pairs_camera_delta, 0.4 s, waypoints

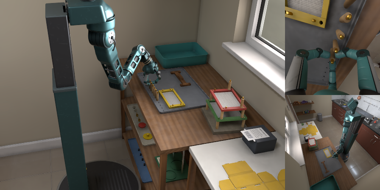R 48 -69 2083, 0 86 52, -100 1 -2, 15, tips 0 -15 136, 14 8 136, -14 8 136. Base. Camera 1056, 0 -85 -52

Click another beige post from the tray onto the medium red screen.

position x=+0 y=-6 z=-3 rotation rx=+0.1 ry=+0.0 rz=+0.0 grip=-15 thumb thumb_x=+0 thumb_y=+4 thumb_z=-2 index index_x=-6 index_y=-4 index_z=-3 middle middle_x=+6 middle_y=-3 middle_z=-3
